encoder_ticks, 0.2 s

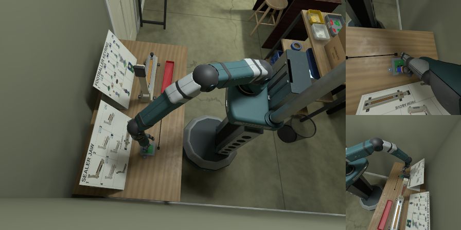R joints -33 62 70 48 -103, 578 298 976, 43 -42 -80, -58 55 -60, 0, tips 64 96 80, 23 81 105, 4 82 110. Torso joints 816. Base. Camera 422 592 1987, -1 -41 -91, -99 -15 7
1668,2758,2846,2590,878,0,64,96,80,23,81,105,4,82,110,816,0,0,2048

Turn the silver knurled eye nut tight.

1677,2747,2874,2573,1210,0,64,95,80,23,82,105,5,86,112,815,0,0,2048
